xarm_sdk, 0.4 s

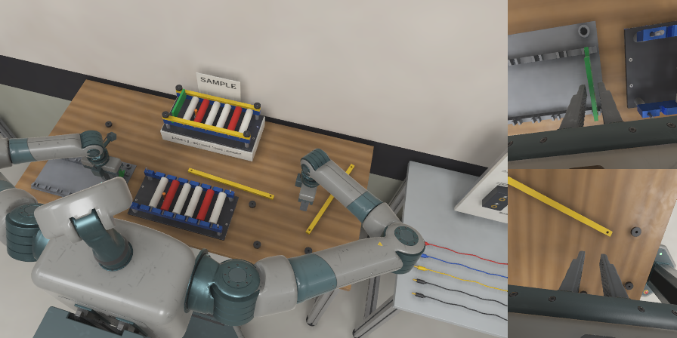R 534 -335 937, 0 0 -100, -100 0 0, 30. L 449 371 860, 0 0 -100, 1 -100 0, 24. Base. Camera -144 -332 2235, 50 13 -86, 28 -96 1
right.set_servo_cartesian([534.1, -335.5, 936.9, 179.9, 0.2, -89.8])
right.set_gripper_position(199)
left.set_servo_cartesian([449.5, 371.1, 859.9, -180.0, 0.2, 0.6])
left.set_gripper_position(159)
base.move(0.0, 0.0, 0.0)

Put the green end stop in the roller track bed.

left.set_servo_cartesian([450.4, 371.3, 860.0, -180.0, 0.2, 0.1])
left.set_gripper_position(0)
